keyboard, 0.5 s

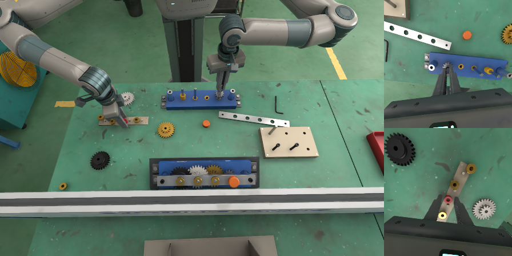R -309 713 388, 0 100 0, -27 0 96, 39. L 114 629 503, 0 100 0, -96 0 -26, 9. Base. Camera 736, -1 90 44, 100 1 0

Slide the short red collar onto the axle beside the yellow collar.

R> a1 f2 x39 L> a1 f15 w1 x9
